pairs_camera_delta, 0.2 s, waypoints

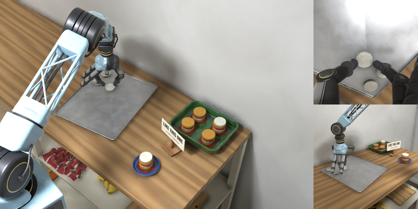R -235 -109 1945, -3 71 71, -100 0 -4, 38, tips 0 -32 176, 30 125 157, 0 30 178, -30 125 157. Base. Camera 2195, 1 -71 -70

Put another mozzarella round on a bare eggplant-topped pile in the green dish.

position x=+0 y=+7 z=+6 rotation rx=+0.1 ry=+0.0 rz=-0.1 grip=-9 thumb thumb_x=+0 thumb_y=+4 thumb_z=+0 index index_x=+0 index_y=-1 index_z=+0 middle middle_x=+0 middle_y=-5 middle_z=+0 ring ring_x=+0 ring_y=+0 ring_z=+0 | base forward=+0 left=+0 turn_left=+0.0
